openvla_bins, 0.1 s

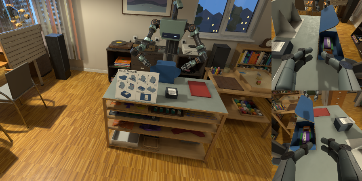R 157 -300 1838, 77 62 17, -23 50 -83, 21, tips 0 -20 145, 12 19 147, -12 19 147. L 531 -255 1789, -83 43 37, 11 -52 85, 22, tips 0 20 146, 12 -19 146, -12 -19 146. Base. Camera 1754, 3 -84 -54

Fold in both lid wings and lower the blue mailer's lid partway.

128 127 128 128 128 128 44 128 128 128 128 128 128 128 128 128 128 128 128 128 128 128 44 128 128 128 128 128 128 128 128 128 128 128 128
